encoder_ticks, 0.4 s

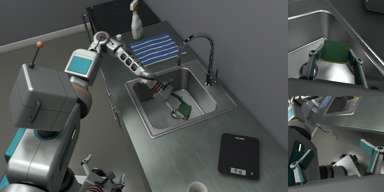R joints 68 44 -25 144 -97 85 6, 358 -62 1037, -5 87 -48, 84 -22 -49, 144. L joints -16 113 23 122 -124 36 40, 659 380 906, 70 -21 -68, -28 -96 1, 78. Torso joints 166. Camera 684 -621 1994, -16 70 -69, 99 12 -11
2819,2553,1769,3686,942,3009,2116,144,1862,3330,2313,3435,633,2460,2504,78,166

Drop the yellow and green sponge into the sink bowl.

2819,2553,1769,3686,942,3009,2116,144,1597,3340,2411,3355,377,2417,2727,77,166
